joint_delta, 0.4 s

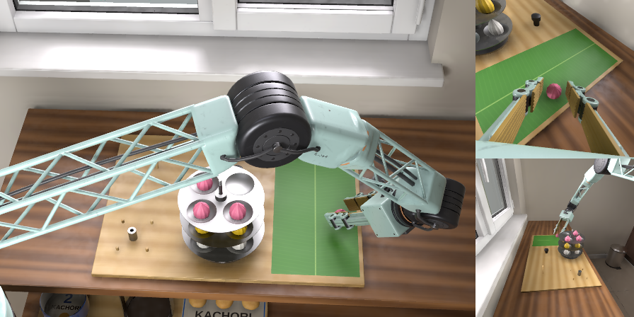R joints 73 72 66 39 72 -142, 478 -771 52, 47 49 -73, 73 -69 1, 54. Torso joints 228. Base. Camera -663 -647 1509, 66 7 -75, 8 -100 -2

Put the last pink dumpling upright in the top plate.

R452421598393337578500
